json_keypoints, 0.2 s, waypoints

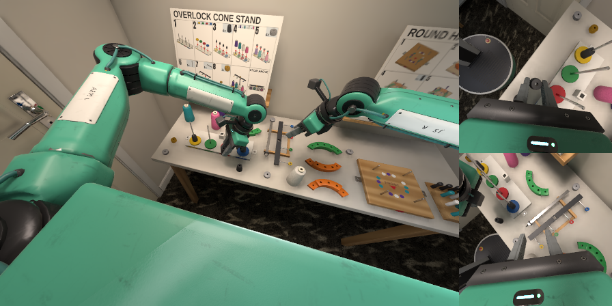R 560 -101 190, 23 41 -88, 86 -50 -1, 42. L 472 135 105, -22 42 -88, 89 46 0, 25. Base. Camera 126 18 591, 56 16 -81, 27 -96 0
{"right": {"points": [532.2, -150.5, 296.0, 533.1, -85.7, 190.4, 586.2, -116.7, 189.8]}, "left": {"points": [497.8, 85.1, 210.5, 491.6, 145.6, 104.6, 451.8, 125.2, 104.8]}, "base": [0.0, 0.0, 0.000]}

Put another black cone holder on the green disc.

{"right": {"points": [532.6, -150.0, 296.0, 533.5, -85.2, 190.4, 586.6, -116.2, 189.8]}, "left": {"points": [544.0, 131.3, 246.0, 505.6, 175.1, 140.6, 493.0, 159.6, 140.7]}}
